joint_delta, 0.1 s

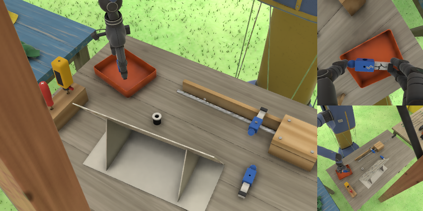R joints 116 45 -128 103 -67 13 -90, 765 -346 93, -1 1 -100, -58 -81 0, 114, tips 0 -71 177, 15 65 178, -15 65 178. Torso joints 679. Camera 1431 461 1043, -47 -44 -76, -65 76 -4

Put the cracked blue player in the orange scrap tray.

R497499500500502495502485t500510501i500491500m500492500
